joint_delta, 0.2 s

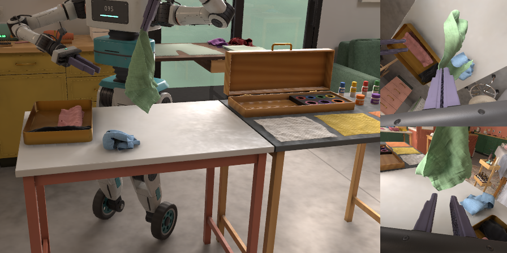R joints 70 37 -88 108 -53 28 -60, 389 104 206, -8 94 -34, 100 8 0, 28. L joints 102 77 -57 109 115 -111 -127, 370 337 397, 22 -26 -94, -15 94 -30, 2. Torso joints 387. Base. Camera 1747 1252 618, -83 -43 -35, -47 88 3

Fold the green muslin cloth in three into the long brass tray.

L501498498498499500565498 B500500500
